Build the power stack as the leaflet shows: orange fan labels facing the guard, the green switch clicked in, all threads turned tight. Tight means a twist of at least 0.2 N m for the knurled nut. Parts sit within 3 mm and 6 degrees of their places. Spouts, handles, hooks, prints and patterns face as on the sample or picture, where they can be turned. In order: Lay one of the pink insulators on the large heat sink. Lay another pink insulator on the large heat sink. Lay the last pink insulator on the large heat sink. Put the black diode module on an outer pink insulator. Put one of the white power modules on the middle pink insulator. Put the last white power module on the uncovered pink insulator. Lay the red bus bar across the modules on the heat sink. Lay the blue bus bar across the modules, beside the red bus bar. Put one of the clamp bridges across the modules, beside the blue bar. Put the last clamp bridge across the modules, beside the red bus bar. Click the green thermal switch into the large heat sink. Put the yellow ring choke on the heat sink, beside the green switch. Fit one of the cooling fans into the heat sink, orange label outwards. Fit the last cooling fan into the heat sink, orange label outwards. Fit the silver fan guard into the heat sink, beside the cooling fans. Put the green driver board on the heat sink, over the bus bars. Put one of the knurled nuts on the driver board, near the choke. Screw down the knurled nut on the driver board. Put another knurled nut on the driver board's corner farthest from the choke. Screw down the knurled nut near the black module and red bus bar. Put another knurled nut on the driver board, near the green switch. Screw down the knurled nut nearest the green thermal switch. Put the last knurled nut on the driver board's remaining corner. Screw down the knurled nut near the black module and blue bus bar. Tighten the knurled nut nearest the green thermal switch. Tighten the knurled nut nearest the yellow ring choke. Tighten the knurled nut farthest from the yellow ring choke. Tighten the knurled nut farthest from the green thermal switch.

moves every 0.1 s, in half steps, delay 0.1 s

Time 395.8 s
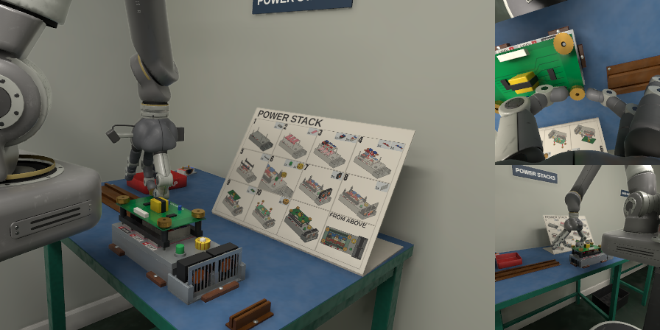C514 R452571465500600500435500576029t500472657i530624658m500525660r470624658e447423405

R502500500500394500500
R500500500500394500500t500508500m500493500
R498500502500390500500t500501500m500499500
R500500500500410500500t500503499i500500499m500496498r500497502
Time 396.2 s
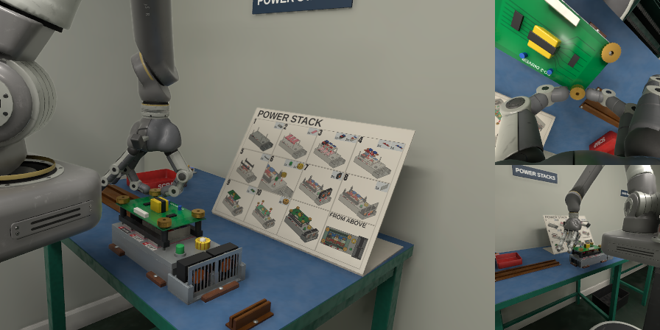C514 R452571465500600500400500501022t500476657i530623659m500521660r470624657e455426402

R502500500500456500500t500498500i500502498m500495500r500501499
R500500500t500501500i500502498m500496499r500500501
Rt500504499i500500499m500492497r500496504
Rt500507497i500495504m500489494r500493506
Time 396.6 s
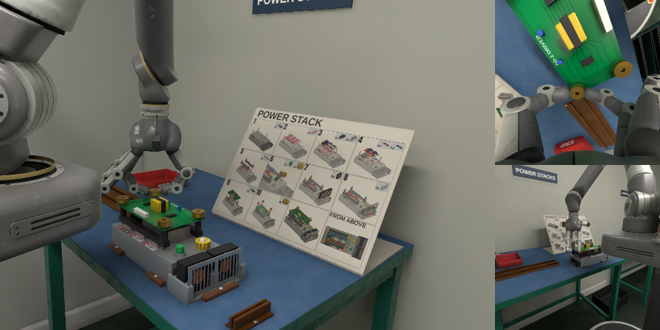C514 R452571465500600500402500482022t500475657i530620661m500521660r470624658e457426401

R502500498500522500500t500506497i500493506m500489495r500491508
R500500498500566500500t500506497i500494504m500488495r500491506
R500500498500598500500i500496503r500494505
R500500500500608502500t500506498i500496503r500494504
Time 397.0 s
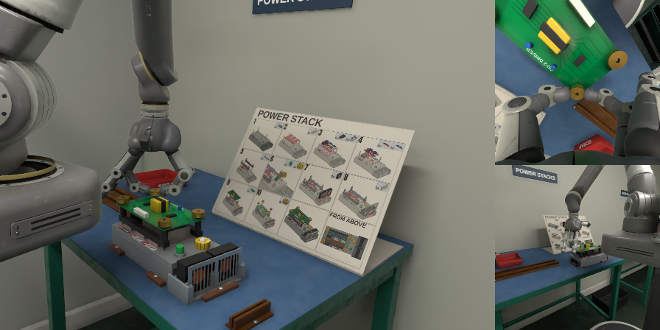C514 R452571465501600500403500525019t500477657i530611668m500519659r470611668e452425403

R500500500500610502500i500494504r500492505
R500500498500610500500i500497502
R500500498500608500500
R500500498500606500500i500499500r500496502e480494508
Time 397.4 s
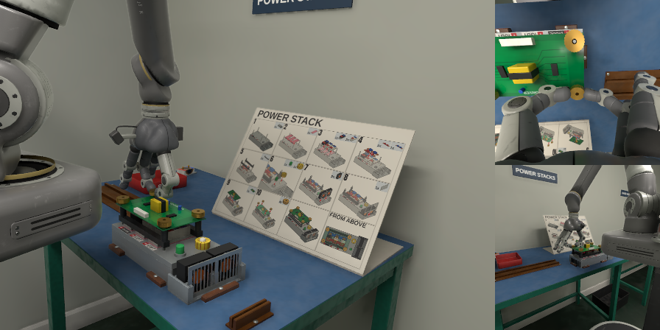C514 R452571465500600500455500589019t500477657i530607671m500519659r470604672e445423406

R500500500500606500500
R500500500500606500500i500498501r500496502
R498500500500604500500i500496502r500496502
R498500500500602500500i500495503
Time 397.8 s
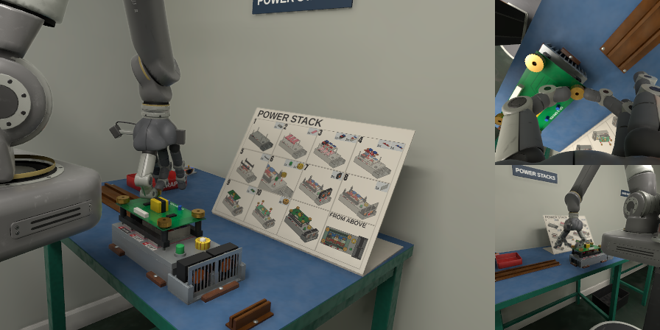C514 R452571465500600500535500594019t500477657i530605672m500519659r470600674e441422408

R500500500500602500500
R500500500500602500500i500496502r500498501
R498500500500602500500
R498500500500602500500t500503499i500499500m500494498r500499500
